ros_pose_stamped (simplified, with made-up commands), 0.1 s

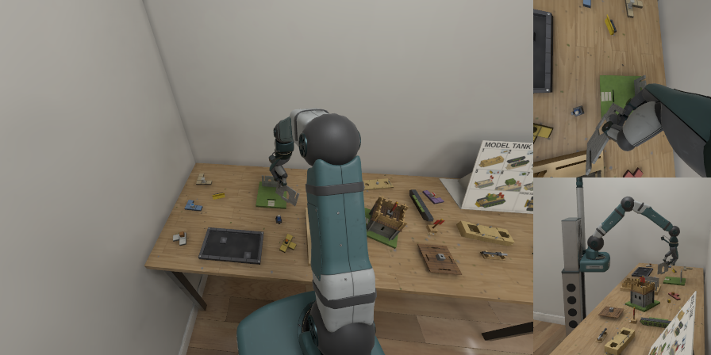R 556 -52 932, -52 -27 -81, 73 36 -59, 0, tips 35 36 106, 20 37 106, 6 43 74. Base. Camera 19 154 1552, 68 -17 -71, -24 -97 0
pose: {position: {x: 0.5563, y: -0.0515, z: 0.9321}, orientation: {x: -0.501, y: -0.808, z: 0.266, w: 0.159}}
gripper: {position: 0.0000}
thumb: {thumb_x: 0.0348, thumb_y: 0.0356, thumb_z: 0.1064}
index: {index_x: 0.0204, index_y: 0.0366, index_z: 0.1064}
middle: {middle_x: 0.0062, middle_y: 0.0433, middle_z: 0.0740}
base: {forward: 0.0000, left: 0.0000, turn_left: 0.000}

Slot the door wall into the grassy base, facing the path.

pose: {position: {x: 0.5776, y: -0.0262, z: 0.9320}, orientation: {x: -0.406, y: -0.860, z: 0.282, w: 0.128}}
thumb: {thumb_x: 0.0324, thumb_y: 0.0364, thumb_z: 0.1063}
index: {index_x: 0.0204, index_y: 0.0350, index_z: 0.1058}
middle: {middle_x: 0.0062, middle_y: 0.0433, middle_z: 0.0739}
